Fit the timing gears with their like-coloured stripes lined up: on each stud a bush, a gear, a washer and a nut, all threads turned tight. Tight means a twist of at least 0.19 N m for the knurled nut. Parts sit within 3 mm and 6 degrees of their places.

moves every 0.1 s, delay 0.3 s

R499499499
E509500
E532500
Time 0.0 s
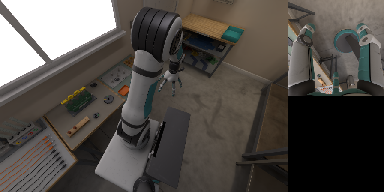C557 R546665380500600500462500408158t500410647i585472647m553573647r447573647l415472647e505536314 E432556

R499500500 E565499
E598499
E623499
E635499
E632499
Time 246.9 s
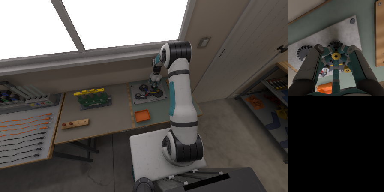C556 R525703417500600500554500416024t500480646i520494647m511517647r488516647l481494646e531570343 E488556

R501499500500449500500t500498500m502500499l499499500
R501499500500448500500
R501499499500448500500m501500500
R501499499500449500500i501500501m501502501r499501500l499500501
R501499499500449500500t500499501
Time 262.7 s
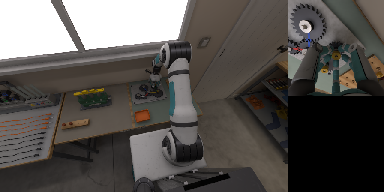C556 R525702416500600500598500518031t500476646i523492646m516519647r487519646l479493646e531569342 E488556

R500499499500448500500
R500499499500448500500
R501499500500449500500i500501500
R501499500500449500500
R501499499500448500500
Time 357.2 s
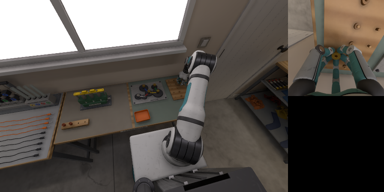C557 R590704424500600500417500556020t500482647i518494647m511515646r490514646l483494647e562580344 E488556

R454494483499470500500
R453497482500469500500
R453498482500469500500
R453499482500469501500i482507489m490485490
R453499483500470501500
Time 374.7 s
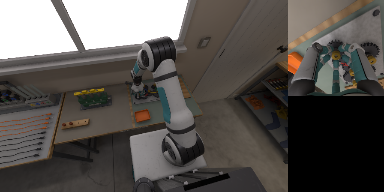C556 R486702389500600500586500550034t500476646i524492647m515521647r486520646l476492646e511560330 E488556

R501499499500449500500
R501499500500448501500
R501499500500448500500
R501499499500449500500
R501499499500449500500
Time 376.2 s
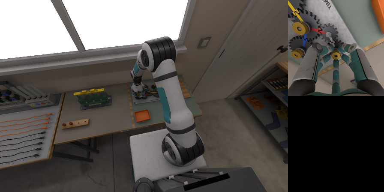C556 R486702389500600500407500465033t500476646i523492647m515520647r486520646l476492646e511560330 E488556

R502499499500448500500
R501499499500451500500
R501499500500457500500
R501499499500468500500
R501499499500485500500
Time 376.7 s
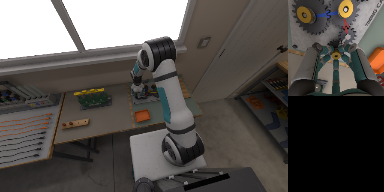C556 R486702389500600500478500402033t500476646i523492647m515520647r486520646l476492646e511560330 E488556

hold
hold
Rt500501500i499501500m499498500r500499500l501500500
R501498500500503500500t500504500i495502500m497495500r502496500l504501500
R502498500500509500500t500505500
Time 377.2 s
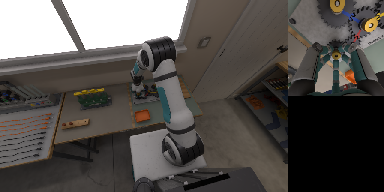C556 R486702389500600500516500401033t500476646i523492647m515520647r486520646l476492646e511560330 E488556

R502498499500516500500t500505500i495501500m496495499r503496500l504502500
R501499499500531500500t500505500i494502499m496495499r503496500l504502500
R500499499500544500500t500501500i499500499m499499499r503496500l504502500
R500499499501550500500t500499500r501500500l505501500
R501500499501551500500t500504498i495503497m496496497r502497498l503501498
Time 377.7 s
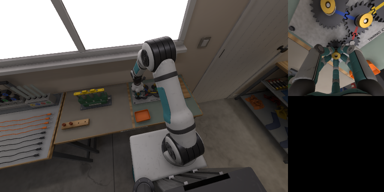C556 R486702389500600500487500401023t500481647i519493647m512516647r488516647l481494647e511560330 E488556

R501500499500551501500t500509496i487506494m491490494r506491494l509502495
R501499499500551501500t500514493i480508490m488484490r509486491l515504491
R501499499500551500500t500514493i480508489m488484490r510485490l517505490
R501499499500551500500
R501499499500552501500m490484490
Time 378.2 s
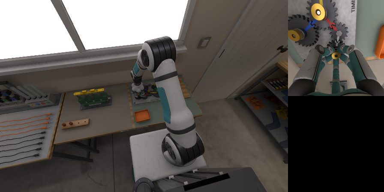C556 R486702389500600500411500454020t500481647i518493647m511515647r489514646l483495646e511560330 E488556

R501499499500552501500
R500499499500551500500
R500499499500551500500m491483490r511487490
R500499499500551500500
R501499499500551501500
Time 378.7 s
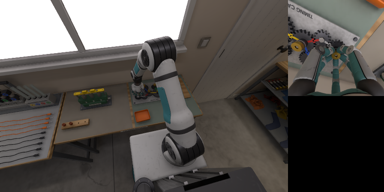C556 R486702389500600500413500549020t500482647i517493647m510515647r489514646l483494646e511560330 E488556

R500499499500551501500
R500499499500551500500
R500499499500551500500
R500499499500552500500m492482489
R500499499500552500500
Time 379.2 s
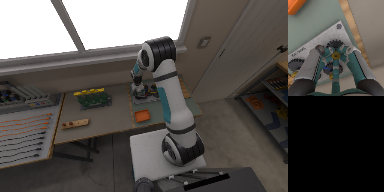C556 R486702389500600500492500600020t500482647i517494647m510515647r489514646l483495646e511560330 E488556

R500499499500551501500
R500499499500551501500
R500499500500551500500
R500499500500551500500
R500499500500551500500t500513493l517503490
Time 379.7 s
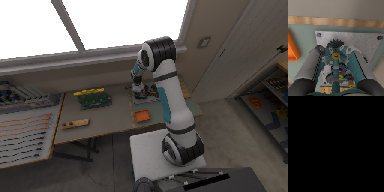C556 R486702389500600500579500562020t500482646i517494647m511515647r489515646l483495646e511560330 E488556

R500499500500551500500
R500499500501551500500
R500499500501551500500
R500499500500547500500
R501499500500541501500
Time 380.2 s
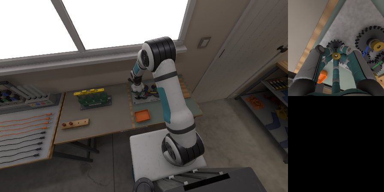C556 R486702389500600500595500469020t500482646i517493647m511515647r490515646l483495646e511560330 E488556

R501499500500527501500
R501499500500511500500
Rt500512494i484508490m493483490r509488492l515502492
Rt500510495i487507492m495486492r507490494l511501494
Rt500509495i487507493m494487493r506491494
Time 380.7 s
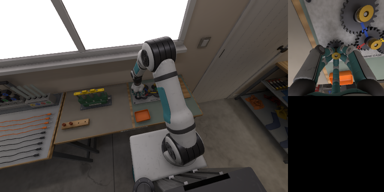C556 R486702389500600500560500420020t500482646i517493647m511515647r490515646l483495646e511560331 E488556

R501499500500501501500t500504498i494503497m498494497r503496498l505501498
Rt500500499i499500500m499500500r501500500l500501500
R501499499500497500500t500499500i500499500m500501500r500500499l499500500
R501499499500489500500i500499500r500500499
R501500499500474500500t500499500i501500499m501500499r500500499l500499499
R501500499500459500500t500498500i501499500m502500500r499501500l499499500
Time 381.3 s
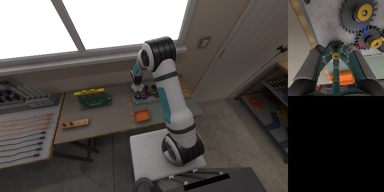C556 R486702389500600500561500420023t500481647i519493648m511516648r489516647l482495647e511560331 E488556

R501499499500451500500t500495500i505498499m504504499r497504500l495498500
R501499500500449500500i505499499r497505500
R501499499500448501500i503500499m502503499r498503500
R501499499500448501500m500501500
R501498499500449500500
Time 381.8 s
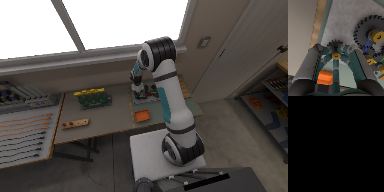C556 R486703389500600500599500484031t500476647i522492647m514519647r486519646l478493646e511560331 E488556

R501499499500449500500
R501499500500448500500
R501499500500448500500
R501499499500449500500
R501499499500449500500
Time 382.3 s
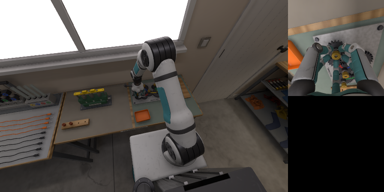C556 R486702389500600500567500574034t500475647i523492646m515520647r485520646l476492646e511560330 E488556

R501499499500448501500
R501499499500448501500
R502499499501449500500
R502499500501449500500
R501499499500448500500
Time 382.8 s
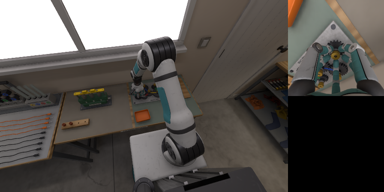C556 R486702389500600500475500597034t500475647i523492646m515520647r485520646l476492646e511560330 E488556

R501499499500448499500
R501499499500448500500
R501499499500449500500
R501499499500449500500
R501499499500448500500
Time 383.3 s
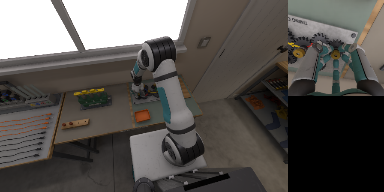C556 R486702389500600500405500532034t500475647i523492646m515520647r485520646l476492646e511560330 E488556

R501499500500448500500
R501499500500452500500
R501499499501458500500
R501499499501472500500
R501499499500488500500
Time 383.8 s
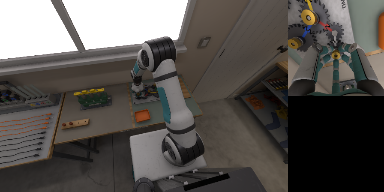C556 R486702389500600500420500440034t500475647i523492646m515520647r485520646l476492646e511560331 E488556

hold
hold
Rt500501500i501500500
R501499499500501500500t500504500i497501500m498497500r502498500l503501500
R501499499500503500500t500505500i496501500m497496500r502497500l504501500
R501499500500509500500t500505500m497496500r502497500l504501500
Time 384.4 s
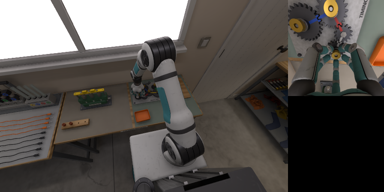C556 R486703389500600500438500422034t500475647i523492646m515520647r485520646l476492646e511560330 E488556

R501499500500516501500t500505500i496502500m497496500r502496500l505501500
R501499499500529501500t500500499i496502500m497496500r503496500l505501500
R501499499500542500500t500499499i501500500m500499500l505502500
R501499499500547500500i501500500r503496500l500501500
R501499499500548500500t500504499i495502498m496496498r502497499l504501498
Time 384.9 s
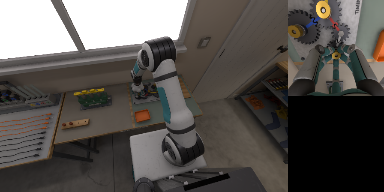C556 R486702389500600500419500441024t500480647i520493647m512516647r488516646l482494647e511560330 E488556

R502499499500548500500t500510496i486505493m491489493r506491494l512502493
R502499499500548500500t500515493i479507489m487483488r510485489l520504488
R501499499500548500500t500516491i479507487m487482487r511483487l522504486
R501499499500548500500i480506488m488482487l522504487
R501499499500548500500t500515492r511484488
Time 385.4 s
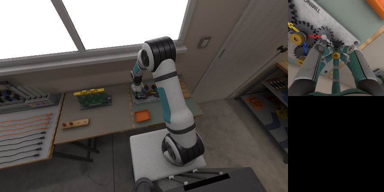C556 R486703389500600500404500528020t500481646i518494646m510514646r490514646l482496646e511560330 E488556

R501498498500548501500
R501498498500548501500i480505488l522504487
R501499498500549500500
R500499498500549500500
R500498498500548500500
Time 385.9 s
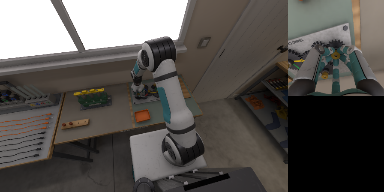C556 R486703389500600500465500594019t500481646i518495646m510514646r490514646l483495646e511560330 E488556

R500499499500548500500
R500499499500547501500
R500498499500542501500m490482487l522503487
R500499499500536500500
R499499499500531500500
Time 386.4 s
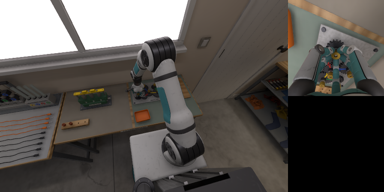C556 R486703389500600500553500585019t500481646i518495646m510514646r490514646l483495646e511560330 E488556

R499498499500528500500
R499498499501528500500m488482488r509483488l522500488
R499498499501528500500
R499498499500527501500m486484488r507481488l523498488
R499498500500527501500i481508488l523497487
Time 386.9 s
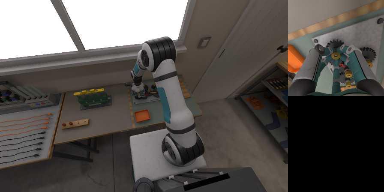C556 R486703389500600500592500539019t500481646i517493646m512513646r492515646l483497646e511560330 E488556

R499498500500527500500
R499498500500528500500i482510488m485485487r506481488l523496487
R499498500501528500500
R499498500501526500500i482512488m483486487r504480488l523494487
R499498500500516501500m483487488l524492487
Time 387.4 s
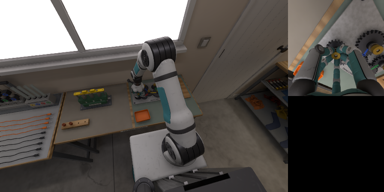C556 R486703389500600499599500488019t500481646i517492646m513512646r493515646l483498646e511560331 E488556

R499498500500506501500i483514489m482487488r503479489l524491487
R501499499500497500500
Rt500515492m481488488r502479489l524491487
Ri483514488r502478488l521501487
Rm482486487r502477487l517509489
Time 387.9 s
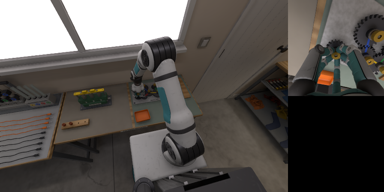C556 R486703389500600500595500468019t500481646i517492646m513512646r493515646l485491646e511560330 E488556

Ri484513489l515513490
Rt500507496i492506495m491493494r504489494l508506495
Rt500499500i500499500m500499500r501500500l501499500
Rm500501500r500499500l500498500
Rt500499500i501500500r499500500
R501499499500500500500m499501499l500499499
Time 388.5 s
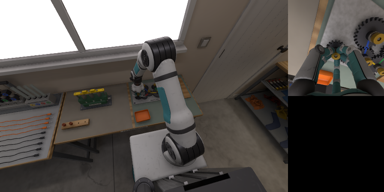C556 R487703389500600500595500469021t500481646i517492646m513513647r493517646l487486645e511560330 E488556

Rt500499499i501501499r498500499l499500499
Rt500495499i504500499m502504499r495504499l495499499
Rt500490500i510500500m504510500r491507500l490500501
Rt500488501i513499500m506513500r491509501l486503502
Rt500489501i513498501m507512501r491509501l484503502
Rt500491501i510497501m506509501r493508501l486502501
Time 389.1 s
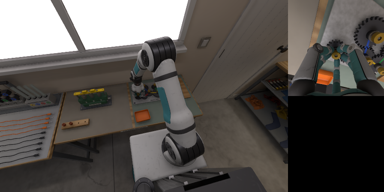C556 R487703389500600500595500469032t500475646i522491646m515518646r488520645l482485645e511560330 E488556

Rt500495500
Ri503499500l495500500
Rr499501500
R501496499
R501490499
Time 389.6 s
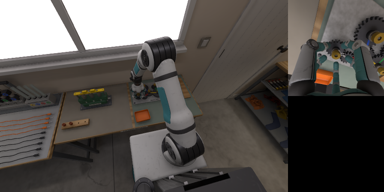C556 R487703389500600500595500469059t500462647i535488647m522530647r478530647l465488647e511560330 E488556

R502478499
R504465499
R510456499501499500500
R518454498500497500500
R529460497499496500500
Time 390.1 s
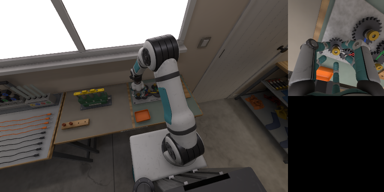C556 R487694389500600500595500469060t500462647i536488647m523531647r478531647l464488647e513555326 E488556

R540472497500497500500
R548484497500497500500
R552493497500496500500
R554498496500496499500
R554500496500496499500
